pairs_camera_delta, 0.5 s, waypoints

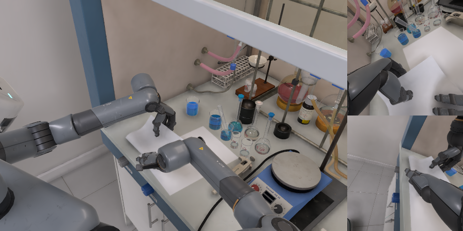R -72 216 995, -15 84 53, -22 -55 81, 28, tips 58 103 74, 33 142 96, 6 154 100, -22 145 96. L -41 59 1108, -15 87 46, -70 24 -67, 34, tips 17 -22 123, 26 -72 125, 6 -72 125, -15 -72 121. Camera 799, 1 -77 -63

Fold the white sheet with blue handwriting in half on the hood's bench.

R: position x=+1 y=+2 z=+1 rotation rx=-1.1 ry=+0.0 rz=+0.0 grip=-2 thumb thumb_x=-1 thumb_y=+0 thumb_z=+0 index index_x=+0 index_y=+0 index_z=+0 middle middle_x=+0 middle_y=-4 middle_z=+5 ring ring_x=+0 ring_y=-2 ring_z=+2 | L: position x=+2 y=-6 z=-1 rotation rx=+1.7 ry=+1.1 rz=-0.5 thumb thumb_x=+0 thumb_y=+0 thumb_z=+0 index index_x=+0 index_y=+1 index_z=+1 middle middle_x=+0 middle_y=+0 middle_z=+0 ring ring_x=+0 ring_y=+0 ring_z=+0
